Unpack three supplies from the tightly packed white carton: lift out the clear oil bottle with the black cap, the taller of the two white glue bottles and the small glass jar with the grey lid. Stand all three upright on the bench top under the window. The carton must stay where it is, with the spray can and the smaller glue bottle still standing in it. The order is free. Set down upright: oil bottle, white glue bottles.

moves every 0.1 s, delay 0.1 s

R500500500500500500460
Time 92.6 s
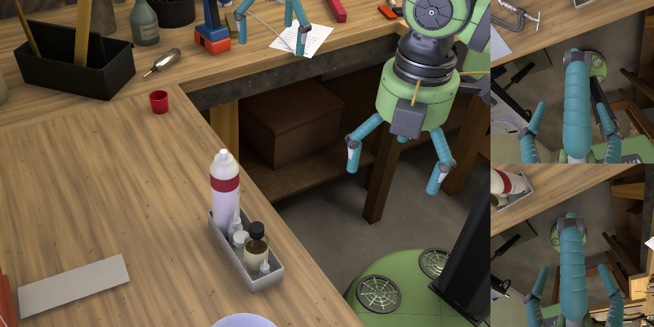C543 R513601434500600500439500580102e536557499 L549610365500600500439500580102e610564334

R499503495499500501460
R499507488498500502460
R497514474497500504460
R496521460496500505500
R494528448495500505500
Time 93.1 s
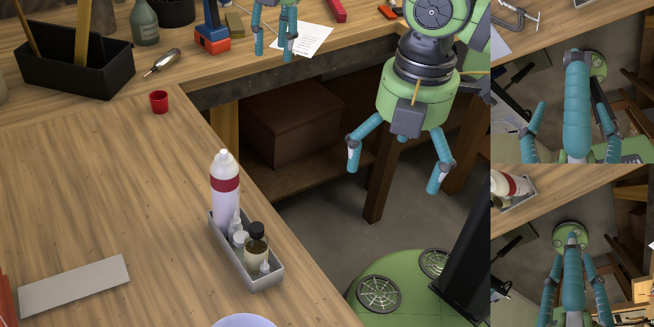C543 R512604429497600498439500580041e534557496 L549609365500600500439500580102e610564334

R493532441495500506500
R493535437494500506500
R493536436494500506500e489500452
R493536436494500506500
R493536436494500506500
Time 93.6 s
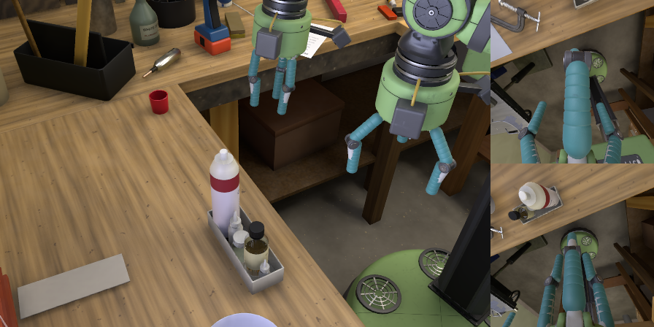C543 R510617406490599491439501580041e530556479 L549610365500600500439500580102e610564334

R492535435494500507500
R492535435494500506500
R492535435494500506500
R493534437494500506500
R494530445495500505500
